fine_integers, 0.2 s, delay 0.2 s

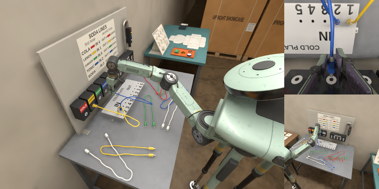R 887 -4 201, 15 3 -99, -21 98 0, 16. Base. Camera 247 582 915, 41 -62 -66, -84 -54 -1
88710,-416,20115,-3175,29698,202,1628,0,0,0

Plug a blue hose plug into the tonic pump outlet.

89978,-193,20033,-3171,29702,202,0,0,-18,0
